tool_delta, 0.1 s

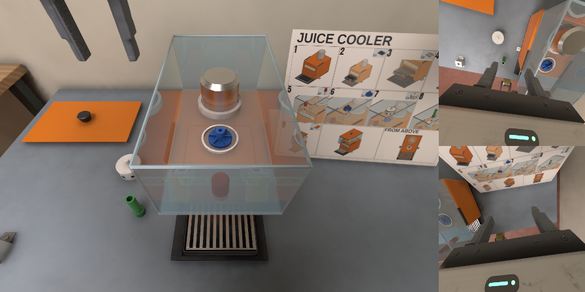R 341 98 253, 0 99 16, 100 0 -1, 80. L -151 126 269, 0 100 0, 100 0 0, 58. Base. Head 0 51. Camera 445, 0 78 63, 100 0 0

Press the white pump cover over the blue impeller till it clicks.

R500500500 L508467544500500500513
